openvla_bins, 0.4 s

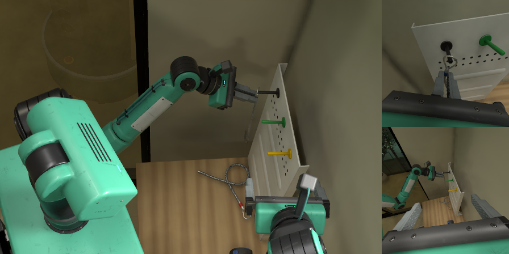R 168 109 997, 5 -40 92, 100 2 -5, 110. L 165 -83 1476, 86 24 45, -13 96 -26, 7. Base. Camera 1709, 6 -49 -87

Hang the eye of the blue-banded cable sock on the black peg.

128 128 128 128 128 128 255 151 129 134 128 128 128 1 128 128 128
